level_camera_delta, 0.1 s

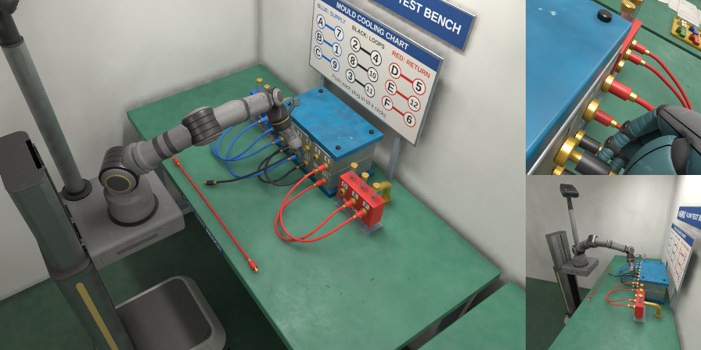R 111 1059 1131, 18 94 30, 43 20 -88, 10, tips 13 29 104, 20 52 105, 5 51 105. Base. Camera 1190, 0 72 69, 100 0 0

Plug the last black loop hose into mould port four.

R506500505500501500490t505525489i498485494m500490496 B500500500
